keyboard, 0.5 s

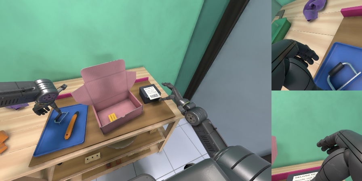R 154 371 399, -77 38 51, 25 -55 79, 81, tips 13 -10 103, 18 89 104, 3 90 105, -11 90 102, -24 88 86. L -446 420 299, 1 100 -1, 98 -1 -17, 64, tips 13 -1 105, 18 -78 105, 3 -78 105, -10 -78 102, -23 -80 90. Base. Camera 525, 0 67 74, 100 0 0

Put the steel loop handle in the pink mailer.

L> a5 f7 w5 q1
